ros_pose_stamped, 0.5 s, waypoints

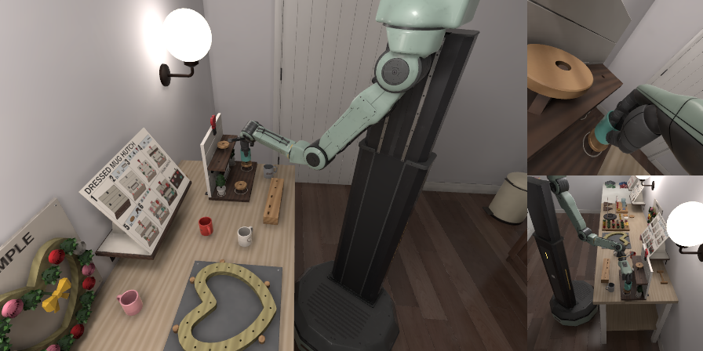R 17 -686 132, -11 -13 -98, -64 -75 17, 3, tips 19 42 148, 30 63 150, 7 64 149, -13 52 67. Base. Camera 913 240 896, -61 -54 -58, -66 75 -1
pose: {position: {x: 0.0166, y: -0.6865, z: 0.1317}, orientation: {x: 0.935, y: -0.344, z: -0.029, w: 0.082}}
gripper: {position: 0.0027}
thumb: {thumb_x: 0.0190, thumb_y: 0.0417, thumb_z: 0.1482}
index: {index_x: 0.0301, index_y: 0.0632, index_z: 0.1495}
middle: {middle_x: 0.0074, middle_y: 0.0637, middle_z: 0.1492}
ring: {ring_x: -0.0133, ring_y: 0.0521, ring_z: 0.0670}
base: {forward: 0.0000, left: 0.0000, turn_left: 0.000}

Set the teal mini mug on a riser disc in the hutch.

pose: {position: {x: 0.0163, y: -0.6876, z: 0.1246}, orientation: {x: 0.930, y: -0.358, z: -0.028, w: 0.083}}
gripper: {position: 0.0000}
thumb: {thumb_x: 0.0214, thumb_y: 0.0620, thumb_z: 0.1411}
index: {index_x: 0.0284, index_y: 0.0543, index_z: 0.1457}
middle: {middle_x: 0.0067, middle_y: 0.0539, middle_z: 0.1441}
ring: {ring_x: -0.0133, ring_y: 0.0521, ring_z: 0.0669}
